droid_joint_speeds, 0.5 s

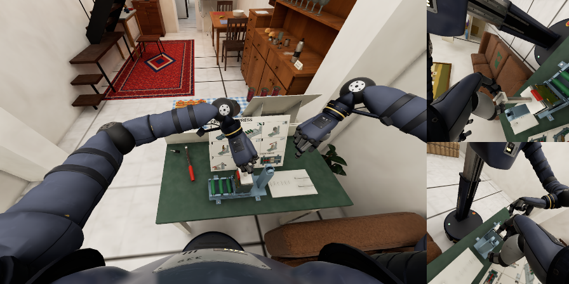R joints 88 71 -91 97 128 -92 -86, 402 -328 1111, -13 -2 -99, -40 92 4, 31, tips 15 15 124, 15 79 126, 6 43 74, -10 40 66, -21 39 59. L joints 72 10 -80 89 111 -75 -113, 387 -133 1065, 10 -52 -85, 99 9 6, 19, tips 14 -29 124, 23 -62 125, 6 -63 125, -10 -43 56, -22 -42 51. Torso joints 820. Base. Head -1 52. Camera 126 -2 1525, 62 -1 -78, -2 -100 0

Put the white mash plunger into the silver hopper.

[0.00, 0.00, 0.00, 0.00, 0.00, 0.00, 0.00, 0.67, 0.000, 0.000, 0.000, 0.000, 0.000, 0.000, 0.000, 0.000, 0.000, 0.000, 0.000, 0.000, 0.000, 0.000, 0.000, 0.00, -0.03, -0.05, -0.08, 0.03, 0.00, -0.04, 0.96, 0.000, 0.000, 0.000, 0.000, 0.000, 0.000, 0.000, 0.000, 0.000, 0.000, 0.000, 0.000, 0.000, 0.000, 0.000, 0.001, 0.000, 0.000, 0.000, 0.00, 0.00]
